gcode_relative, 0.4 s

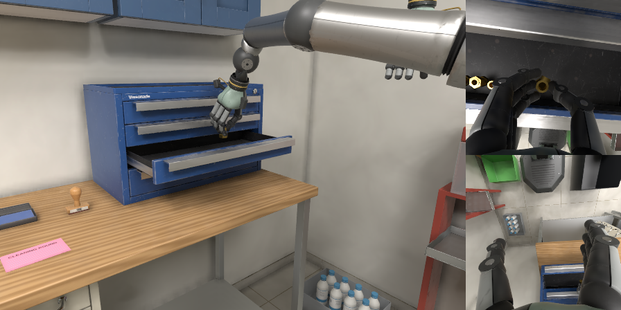R 336 -20 408, 0 0 -100, 0 100 0, 126, tips 0 -75 145, 23 74 147, 0 74 147, -23 74 147. L 809 197 230, 43 0 -90, 3 -100 2, 17, tips 0 16 145, 23 -12 146, 0 -18 147, -23 -12 146. Camera -8 844 409, 74 -62 -25, -64 -77 1

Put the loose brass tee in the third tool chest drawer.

T2 G91 G1 X2.2 Y-5.0 Z-1.4 A0.0 B0.0 C0.0 S1.7
T2 M100 (thumb) 0.0 -1.4 -0.5
